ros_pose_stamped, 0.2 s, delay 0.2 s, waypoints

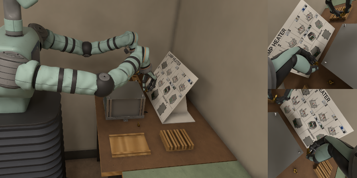R 599 -8 179, -22 -4 -97, 95 20 -22, 5, tips 13 30 104, 20 48 106, 5 48 105. L 600 203 181, -21 6 -98, -93 30 21, 5, tips 12 -29 104, 19 -46 105, 5 -48 105. Base. Camera 287 -994 708, 22 86 -46, 98 -20 8
right_pose: {position: {x: 0.5990, y: -0.0079, z: 0.1793}, orientation: {x: -0.625, y: -0.773, z: 0.087, w: 0.072}}
right_gripper: {position: 0.0054}
right_thumb: {thumb_x: 0.0127, thumb_y: 0.0298, thumb_z: 0.1042}
right_index: {index_x: 0.0204, index_y: 0.0479, index_z: 0.1059}
right_middle: {middle_x: 0.0051, middle_y: 0.0477, middle_z: 0.1049}
left_pose: {position: {x: 0.6001, y: 0.2034, z: 0.1814}, orientation: {x: 0.585, y: -0.804, z: -0.084, w: 0.067}}
left_gripper: {position: 0.0053}
left_thumb: {thumb_x: 0.0121, thumb_y: -0.0291, thumb_z: 0.1039}
left_index: {index_x: 0.0194, index_y: -0.0461, index_z: 0.1049}
left_middle: {middle_x: 0.0046, middle_y: -0.0480, middle_z: 0.1050}
base: {forward: 0.0000, left: 0.0000, turn_left: 0.000}

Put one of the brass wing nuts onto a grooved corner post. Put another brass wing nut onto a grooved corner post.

right_pose: {position: {x: 0.5946, y: 0.0099, z: 0.1616}, orientation: {x: -0.632, y: -0.762, z: 0.108, w: 0.090}}
right_gripper: {position: 0.0000}
right_thumb: {thumb_x: 0.0146, thumb_y: 0.0441, thumb_z: 0.0993}
right_index: {index_x: 0.0189, index_y: 0.0410, index_z: 0.1037}
right_middle: {middle_x: 0.0055, middle_y: 0.0436, middle_z: 0.1032}
left_pose: {position: {x: 0.5952, y: 0.1836, z: 0.1617}, orientation: {x: 0.621, y: -0.772, z: -0.106, w: 0.088}}
left_gripper: {position: 0.0000}
left_thumb: {thumb_x: 0.0146, thumb_y: -0.0432, thumb_z: 0.0991}
left_index: {index_x: 0.0180, index_y: -0.0392, index_z: 0.1022}
left_middle: {middle_x: 0.0045, middle_y: -0.0423, middle_z: 0.1024}
